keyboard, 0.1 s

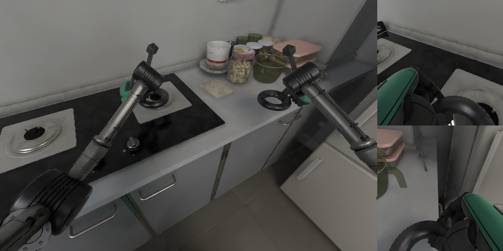R 372 362 505, -8 85 52, 98 -2 18, 10, tips 18 31 124, 15 67 125, 7 45 63, -10 43 56, -22 42 51. L -185 360 514, 10 84 54, 98 0 -18, 12, tips 18 -27 124, 15 -62 125, 7 -45 62, -10 -43 55, -22 -41 50. Base. Head 0 35. Camera 432, 0 71 70, 100 0 0

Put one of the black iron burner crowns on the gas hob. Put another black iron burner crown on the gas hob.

R> x10 L> x12
